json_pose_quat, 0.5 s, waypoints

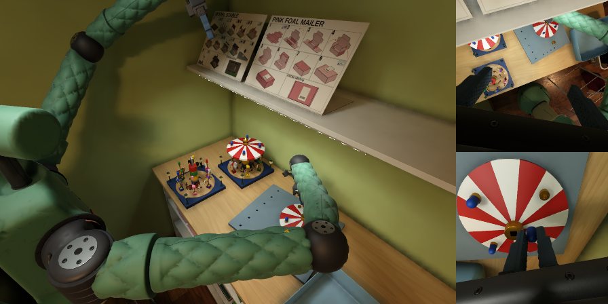R 888 -428 121, 2 -24 -97, 99 13 -1, 15. L 740 -29 830, 12 -33 -94, -71 -69 15, 110. Base. Camera 89 -685 968, 60 55 -58, 66 -75 -4
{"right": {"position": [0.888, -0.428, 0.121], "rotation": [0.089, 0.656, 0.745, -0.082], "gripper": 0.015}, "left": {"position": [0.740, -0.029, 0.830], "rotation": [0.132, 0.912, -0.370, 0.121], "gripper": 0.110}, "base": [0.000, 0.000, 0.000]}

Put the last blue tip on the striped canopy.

{"right": {"position": [0.916, -0.404, 0.077], "rotation": [0.086, 0.690, 0.714, -0.085], "gripper": 0.000}, "left": {"position": [0.739, -0.031, 0.830]}}
